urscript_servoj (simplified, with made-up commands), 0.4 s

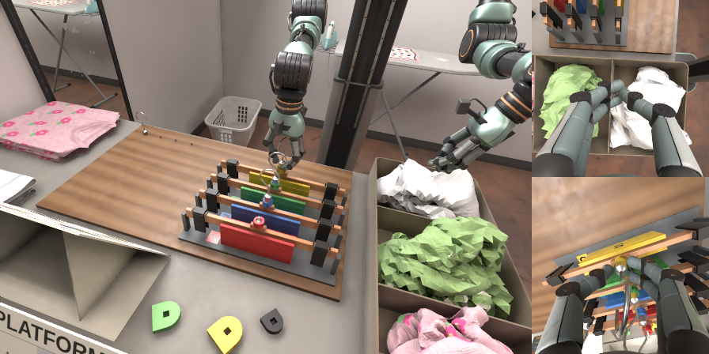R joints 37 -7 49 -6 -86 -69, 600 -168 964, 0 0 -100, 29 96 0, 18, tips 0 -18 146, 12 17 147, -12 17 146. L joints 32 5 68 30 -100 3, 587 181 1046, 1 -42 -91, -100 0 -1, 0, tips 0 6 144, 12 -3 146, -12 -3 146. Torso joints 937. Base. Camera 1177 -65 1397, -74 -18 -64, -29 95 6
right: servoj([0.6494, -0.1266, 0.8503, -0.1009, -1.5048, -1.1965])
right: rq_move(218)
right: set_thumb([0.000, -0.018, 0.146])
right: set_index([0.012, 0.017, 0.147])
right: set_middle([-0.012, 0.017, 0.146])
left: servoj([0.5656, 0.0896, 1.1873, 0.5169, -1.7429, 0.0449])
left: rq_move(255)
left: set_thumb([0.000, 0.006, 0.144])
left: set_index([0.012, -0.003, 0.146])
left: set_middle([-0.012, -0.003, 0.146])
set_torso([0.937])
set_base([0.000, 0.000, 0.0000])

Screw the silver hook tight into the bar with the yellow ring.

right: servoj([0.6500, -0.1259, 0.8474, -0.0974, -1.4977, -2.1238])
right: rq_move(230)
right: set_thumb([0.000, -0.014, 0.145])
right: set_index([0.012, 0.012, 0.146])
right: set_middle([-0.012, 0.012, 0.146])
left: set_thumb([0.000, 0.005, 0.144])
left: set_index([0.012, -0.002, 0.146])
left: set_middle([-0.012, -0.002, 0.146])
set_base([0.000, 0.000, 0.0001])
